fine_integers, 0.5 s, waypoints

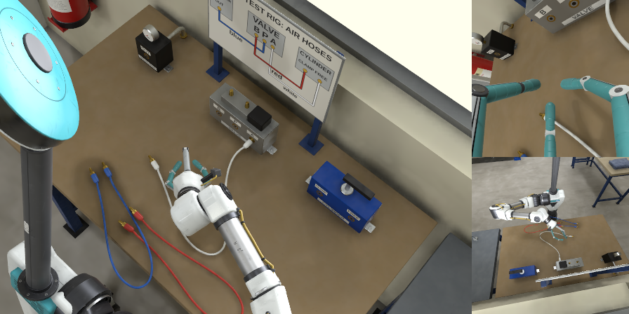R 573 9 103, 54 59 -60, -39 -45 -80, 33, tips 0 -23 200, 20 12 199, -20 11 199. Base. Camera 82 -546 1556, 36 28 -89, 66 -75 3
57325,908,10274,-20981,7964,-4093,3347,0,-2264,19953,2020,1200,19930,-2023,1148,19934,0,0,0

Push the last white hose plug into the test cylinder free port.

51285,4544,7605,-22659,3284,-1554,3335,0,-2176,19915,1994,1191,19923,-2062,1181,19941,4,-2,-1
